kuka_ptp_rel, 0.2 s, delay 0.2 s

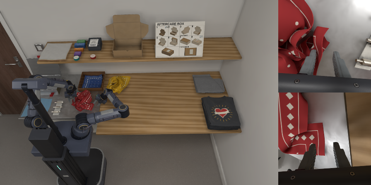R joints 73 70 74 106 -54 62 -154, 415 -220 847, 0 65 -76, -11 -76 -64, 34. L joints -20 54 6 93 -38 54 67, 456 37 850, -4 15 -99, -23 96 15, 33. Torso joints 518. Base. Camera -847 -708 2449, 66 3 -75, 1 -100 -3

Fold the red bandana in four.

L: PTP_REL {A1 0.08, A2 -0.15, A3 0.01, A4 0.40, A5 -0.01, A6 -0.47, A7 0.08}
